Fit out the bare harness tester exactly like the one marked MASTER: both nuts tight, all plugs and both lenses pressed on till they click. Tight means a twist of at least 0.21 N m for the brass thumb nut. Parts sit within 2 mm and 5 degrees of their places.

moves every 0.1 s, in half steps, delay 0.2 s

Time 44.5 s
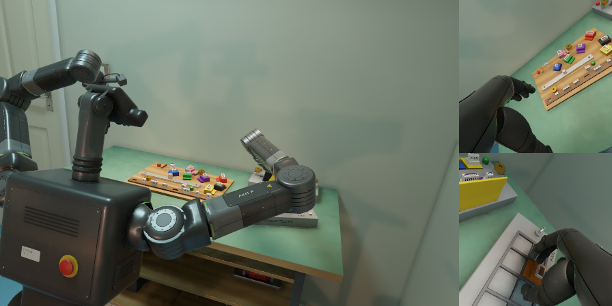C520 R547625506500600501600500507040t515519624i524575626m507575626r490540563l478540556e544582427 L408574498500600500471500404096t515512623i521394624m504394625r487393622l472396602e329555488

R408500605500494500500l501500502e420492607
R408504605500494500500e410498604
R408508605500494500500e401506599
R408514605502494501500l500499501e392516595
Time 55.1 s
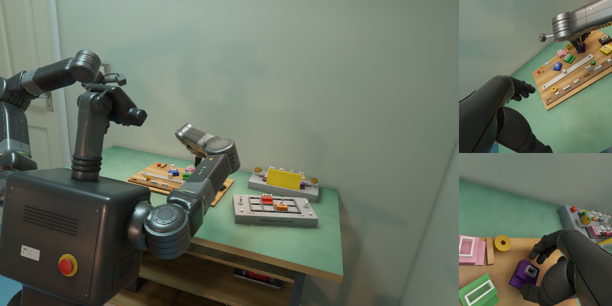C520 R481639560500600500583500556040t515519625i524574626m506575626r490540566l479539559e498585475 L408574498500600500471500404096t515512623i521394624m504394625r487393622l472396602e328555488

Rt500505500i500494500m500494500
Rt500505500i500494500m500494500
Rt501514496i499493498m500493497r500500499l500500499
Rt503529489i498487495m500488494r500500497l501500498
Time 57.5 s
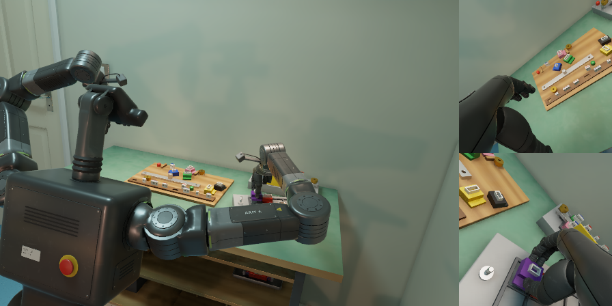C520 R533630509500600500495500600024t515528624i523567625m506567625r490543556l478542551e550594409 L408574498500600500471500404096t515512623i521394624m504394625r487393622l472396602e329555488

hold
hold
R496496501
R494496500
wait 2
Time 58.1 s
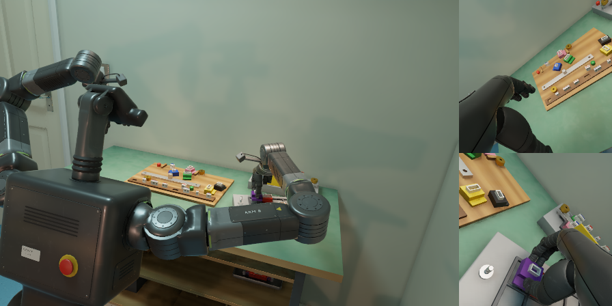C520 R533630509500600500495500600024t515528624i523567625m506567625r490543556l478542551e550594409 L408574498500600500471500404096t515512623i521394624m504394625r487393622l472396602e329555488

hold
R498504499501498503500
R498510499502498505500
R499514497
R499510497t501522493i499489497m499489496
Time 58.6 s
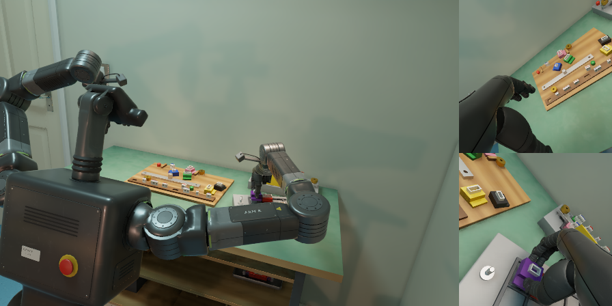C520 R532630509500600500494500600024t515528624i523567625m506567625r490543556l478542551e550594409 L408574498500600500471500404096t515512623i521394624m504394625r487393622l472396602e329555488

R498510499t500508498i500496499m500496499
R498506499t500499500i500501500m500501500
R498504499t500499500i500501500
Rt500499500i500502500m500502500
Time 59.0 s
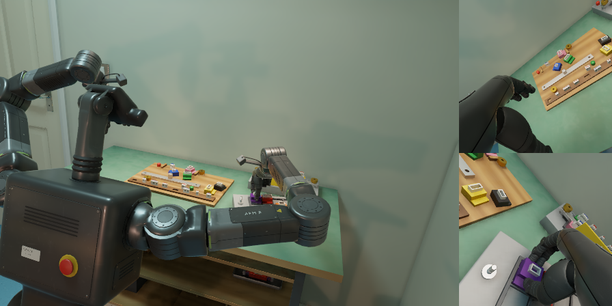C520 R532633509498600501494499600025t515528624i523568625m506567625r490543556l478542551e551595408 L408574498500600500471500404096t515512623i521394624m504394625r487393622l472396602e329555488

Rt500498500i500502500m500502500
Rt500497500i500503500m500503500
hold
R496484501t500491500i500506500m500506500r500498502l500499502
R490462505500504500500t500489500r500499504l500499503
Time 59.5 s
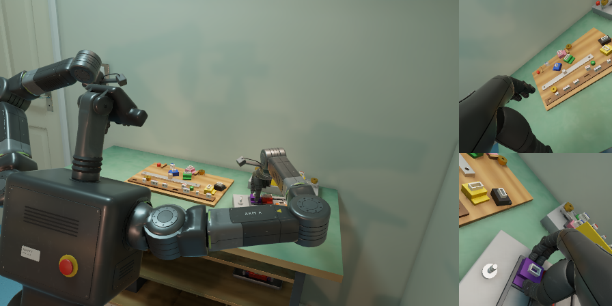C520 R532634509498600501494499600030t515525624i523571625m506571625r490543556l478542551e551595408 L408574498500600500471500404096t515512623i521394624m504394625r487393622l472396602e329555488

R470448525501510498500t500493500i500503500r500498507l501498505
R440456555501518498500t500498500m500501500l501499503
R414470580501520498500t500501500r500500504l500500502e472454596
R401482592500520500500r500500502l501499503e459452611
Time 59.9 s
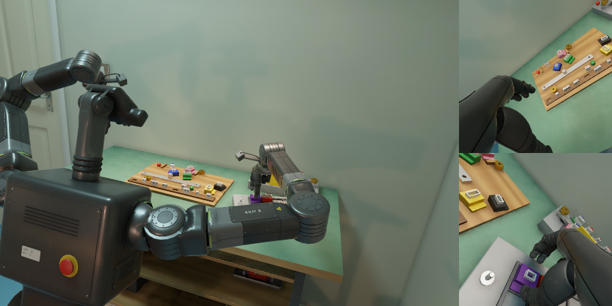C520 R531629511498600501497499600045t515516624i523576625m506576625r490542560l478541554e550593411 L408574498500600500471500404096t515512623i521394624m504394625r487393622l472396602e329555488

R396488595500520500500t500501500r500500502
R397494593501518498500l501499503
R399496594501518498500r500500502
R399500594501516498500r500499501l500500501e416480612
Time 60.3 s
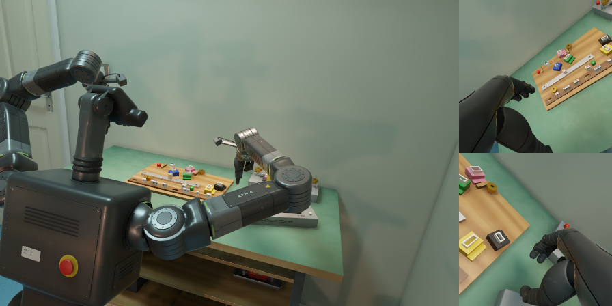C520 R513625529498600500511500599044t515517624i523576625m506576625r490541564l479539558e543585432 L408574498500600500471500404096t515512623i521394624m504394625r487393622l472396602e329555488

R398502596501516498500r500499501e402482608
R398506596501516498500e391490604
R401508594500518500500e381502598
R401514594500518500500e367514593
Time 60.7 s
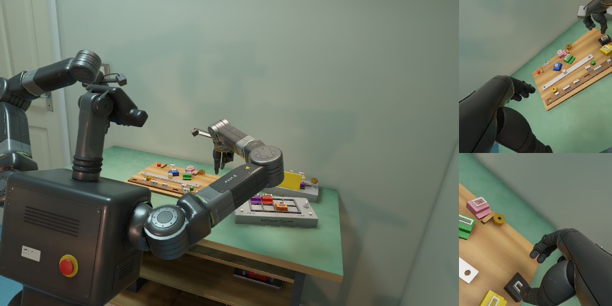C520 R493625548499600500522500598044t515517624i523576625m506576625r490540566l479539559e526580454 L408574498500600500471500404096t515512623i521394624m504394625r487393622l472396602e329555488

R406514592503518499500
R416518581503518499500
R430522566503518499500
R450532544501516498500e390552535
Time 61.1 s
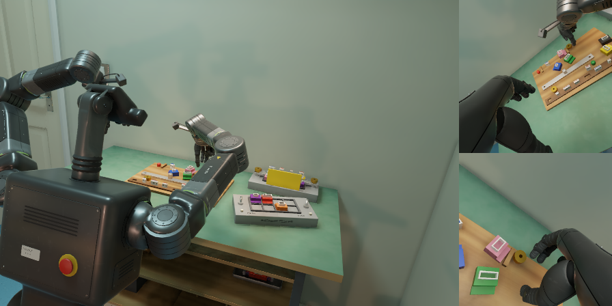C520 R473628567499600499534501594044t515517624i523576625m506576625r490540566l479539559e501582473 L408574498500600500471500404096t515512623i521394624m504394625r487393622l472396602e329555488

R472536524501512498500e429548521
R495524509
hold
hold
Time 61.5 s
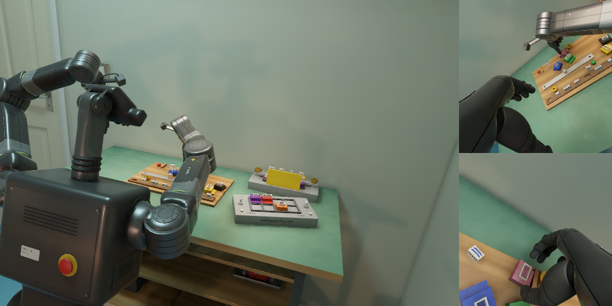C520 R462634578500600499544501590044t515517624i523576625m506576625r490540566l479539559e479590481 L408574498500600500471500404096t515512623i521394624m504394625r487393622l472396602e329555488

hold
hold
hold
hold
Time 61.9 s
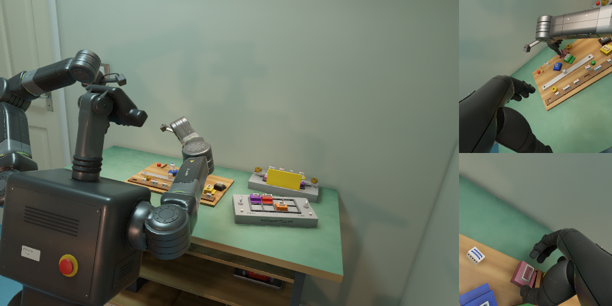C520 R462635578500600500545500590044t515517624i523576625m506576625r490540566l479539559e479591481 L408574498500600500471500404096t515512623i521394624m504394625r487393622l472396602e329555488

R503500497
hold
R504498495
hold
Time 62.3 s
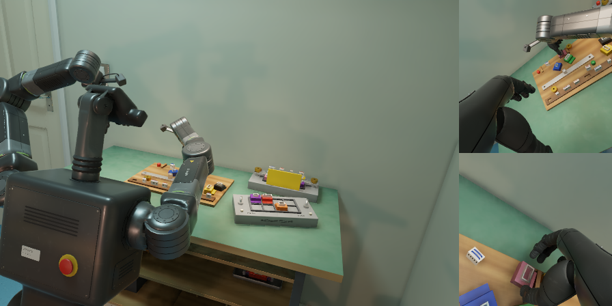C520 R462635578500600500544500590044t515517624i523576625m506576625r490540566l479539559e479591481 L408574498500600500471500404096t515512623i521394624m504394625r487393622l472396602e329555488

hold
R501510496
R501520496
R501524496
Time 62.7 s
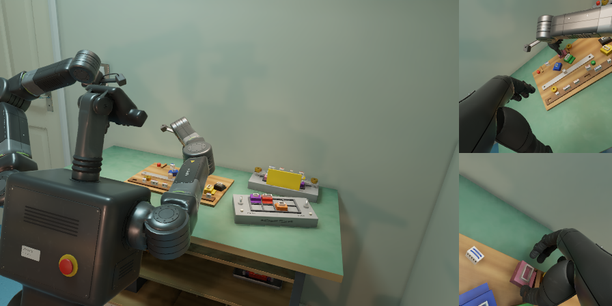C520 R463635578500600500545500590044t515517624i523576625m506576625r490540566l479539559e479591481 L408574498500600500471500404096t515512623i521394624m504394625r487393622l472396602e329555488

R501516496502502501500t500502500i501498500m500497500e503522503
R501510496t500505500i501496500m500495500
R501506496i500496500
Ri500495500m500495500
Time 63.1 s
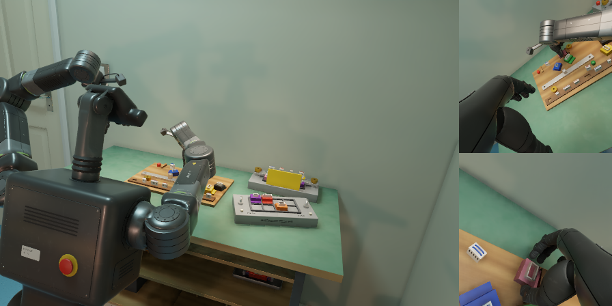C520 R462639578500600500545500589042t515518624i524575625m506575625r490540566l479539559e480594481 L408574498500600500471500404096t515512623i521394624m504394625r487393622l472396602e329555488

Rt500503500i500496500m500496500
Rt500505499i500498499m500497499
Rt501521495i499491498m500491497r500501498l500500498
Rt503535488i498485496m499485494r500500497
Rt504539485i498482495m499482493l501500497
Rt504539485i498480494m499480492r500500497
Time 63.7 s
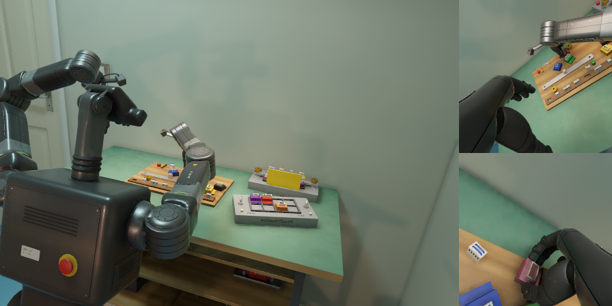C520 R463640578500600500545500589034t515522624i524571625m506571625r490540566l479539559e481595482 L408574498500600500471500404096t515512623i521394624m504394625r487393622l472396602e329555488

R499498496t504538485r500500497l501501497
Rt504537485
Rt504534487i497482495m500482493r500500497l500500498
Rt503530490i498485496m500485494l500500498
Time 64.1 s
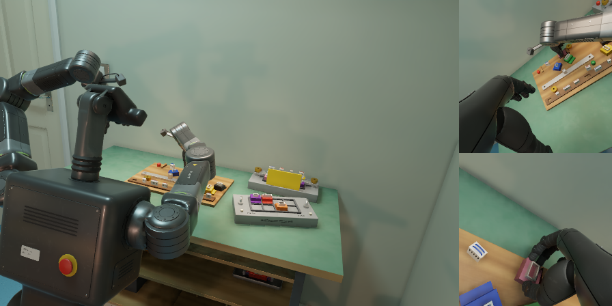C520 R462640578500600500545500589031t515524624i524570625m506570625r490540562l479539556e481595482 L408574498500600500471500404096t515512623i521394624m504394625r487393622l472396602e329555488

Rt503522493i498489497m500489496r500501497l500500498
Rt502518495i499490498m500490497l500501498
R501502496t501509498i499495499m500495499r500500499l500500499
R501498496t500501500i500499500m500499500r500499501l500500501
R501496498t500499500i500501500m500500499
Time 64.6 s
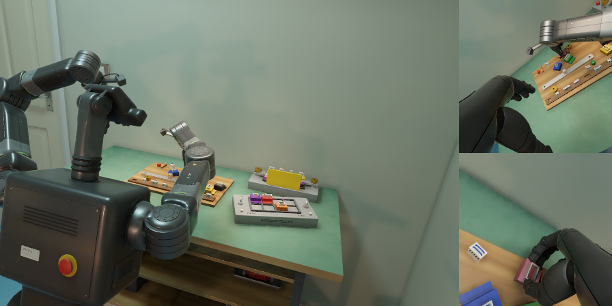C520 R462639578500600501545500589027t515527623i524569625m506569625r490541558l479540553e481595481 L408574498500600500471500404096t515512623i521394624m504394625r487393622l472396602e329555488

Rt500499500i500501500m500501500
R501488496t500499500i500502500m500502500r500500501
R501472496t500498500i500503500m500503500
R501468496t500493500i500506500m500506500r500500502l500500502
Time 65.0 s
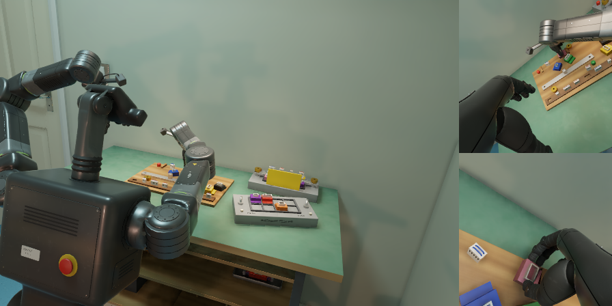C520 R462639578500600500545500589030t515525623i524570625m506570625r491540559l479540553e481595482 L408574498500600500471500404096t515512623i521394624m504394625r487393622l472396602e329555488

R501478496i500505500m500505500r500501503
Rt500495501i500503500m500503500r500500504
Rr499501503l500500502
Rr500500502
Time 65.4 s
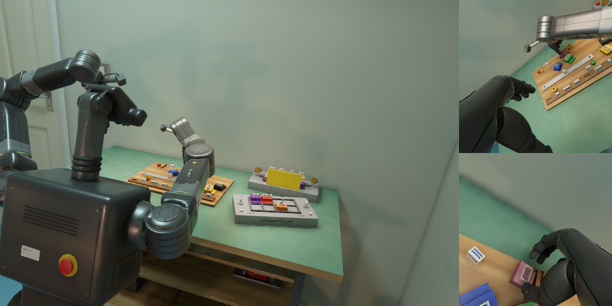C520 R462635578500600500545500589041t515519623i524576625m506576625r491540561l478540555e480593481 L408574498500600500471500404096t515512623i521394624m504394625r487393622l472396602e329555488

R501500496r500500502l500500502
R498512495r500500502l500500502
R498526495
R498530495499500502500
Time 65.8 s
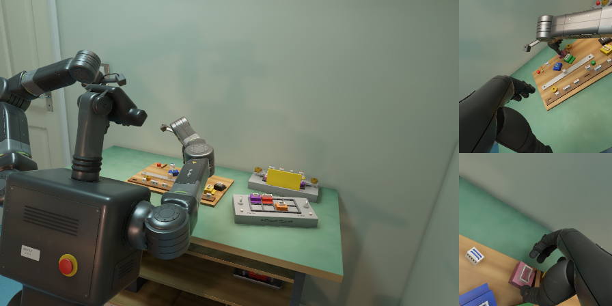C520 R462635578500600500545500589044t515518624i524576625m506576625r490540564l478540557e480593481 L408574498500600500471500404096t515512623i521394624m504394625r487393622l472396602e329555488

R499524496l501500501
R499514496
R501506496
Rl500499501
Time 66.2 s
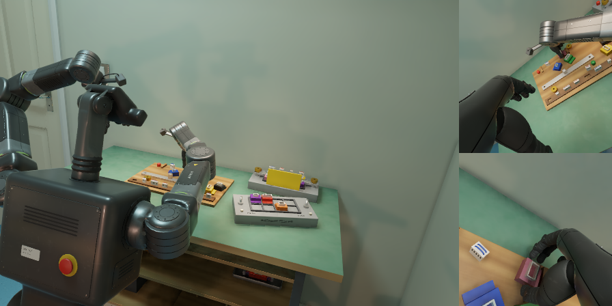C520 R462640578500600500545500589043t515518624i524576625m506576625r490541566l478540559e481595482 L408574498500600500471500404096t515512623i521394624m504394625r487393622l472396602e329555488

hold
hold
Rt500505500i500495500m500495500
R501498498
Rt500505500m500495500
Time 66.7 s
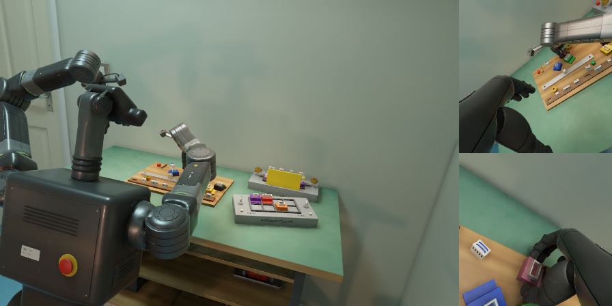C520 R462641578500600500545500589043t515518624i524576625m506576625r490541566l479539560e481596482 L408574498500600500471500404096t515512623i521394624m504394625r487393622l472396602e329555488

Rt500501500i500495500m500495500
R501498496t501508498i500497499m500497499l500500499
Rt502523494i499490498m500490497r500500498l501500498
Rt504538486i498484495m499484493r500500497l501500497
Rt504539484i498481494m499482492
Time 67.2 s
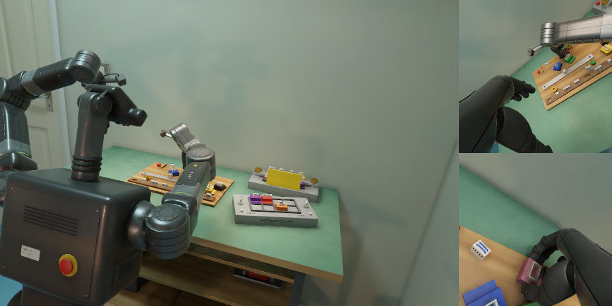C520 R462641578499600500545500589034t515521624i524571625m506571625r490541566l478539559e481596482 L408574498500600500471500404096t515512623i521394624m504394625r487393622l472396602e329555488

Rt504539484i497479494m499480492r500500497l501500497
Rr500500497
Rt504537485l501500498
Rt504534487i498482495m499482494r500500497l500500498
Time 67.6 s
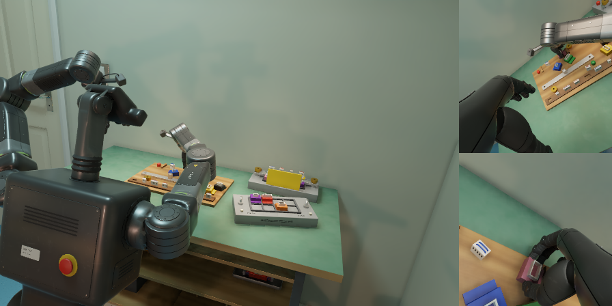C520 R462641578500600500545500589031t515524624i524571625m506571625r490540562l479539556e481596482 L408574498500600500471500404096t515512623i521394624m504394625r487393622l472396602e329555488

Rt503531490i499484496m499485495l500500498
R501494496t502526492i499486497m500487496r500501497l500500498
R506472494500504500500t502523493i499487497m500488496l500501498
R515448488500512500500t501521494i499489497m500489496r500501498
R546436467500522500500t501519495i499490498m499490497e536460489
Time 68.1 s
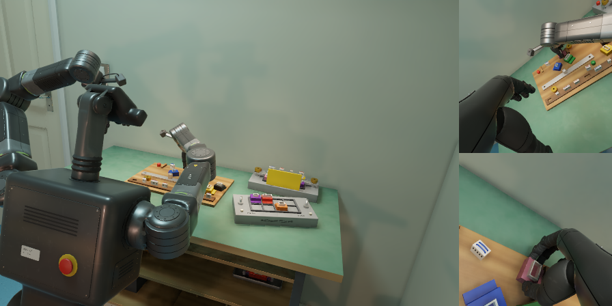C520 R462641578500600500545500589032t515524624i524571625m506571625r490540559l479539553e481596482 L408574498500600500471500404096t515512623i521394624m504394625r487393622l472396602e329555488

R579444445500532500500t501520495r499501499l500501499e576456478
R609454431500534500500t502523494i499489497m500489496e606462465
R616466424500534500500t502526493i499487497m500488496r499501499l500501499e606472459
R621474422498532499500t502527491i499486496m500487495r500501499l500501499e602476451
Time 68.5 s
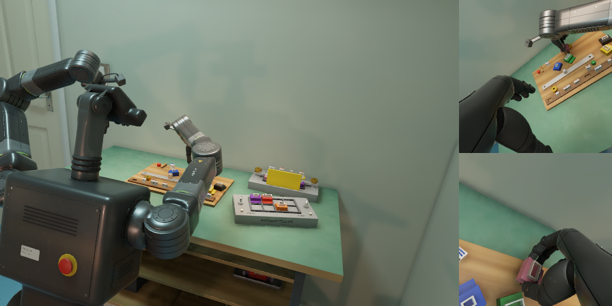C520 R470631572500600500557500582033t515523624i524571625m506571625r490541557l479540552e489589479 L408574498500600500471500404096t515512623i521394624m504394625r487393622l472396602e329555488

R619478421497530501500t502528491m499486495
R619480421497528501500
R619482421498528499500t503528491r500501500
R619486421498528499500e576492436
